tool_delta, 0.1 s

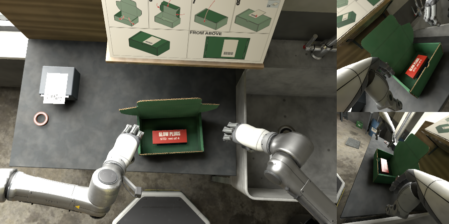R 236 964 96, 0 100 0, -86 0 51, 40, tips 14 23 134, 25 79 136, 6 79 135, -11 80 131. L -110 952 78, -2 100 9, -33 8 -94, 75, tips 11 -5 134, 25 -96 136, 7 -97 136, -11 -97 132. Base. Camera 1079, 1 98 20, 100 -1 0

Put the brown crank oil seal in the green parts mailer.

R500500500500500500499t500500500i500500499 L458519501502500519501t500500500i500500500m500500500r500500500 B500500500
